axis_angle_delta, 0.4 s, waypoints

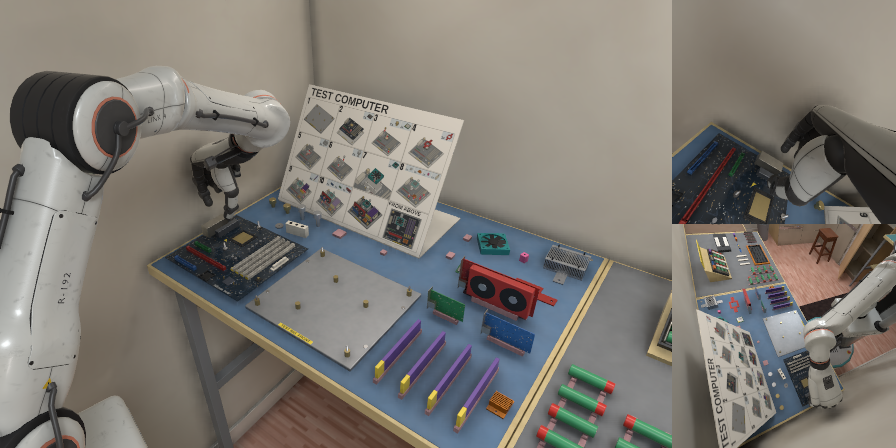R 524 479 85, -3 12 -99, -19 97 13, 29, tips 21 31 176, 21 101 178, 9 62 106, -14 57 94, -30 56 85. Base. Camera 165 -453 667, 49 67 -56, 79 -61 -4

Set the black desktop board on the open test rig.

position: 0.0 1.0 -1.0; rotation: 0.53 0.06 0.84 1.7; gripper: 3.0; thumb: 0.0 0.0 0.0; index: 0.0 0.0 0.0; middle: 0.0 0.0 0.0; ring: 0.1 0.0 0.0; little: 0.0 0.0 0.0
base: 0.0 0.0 0.0
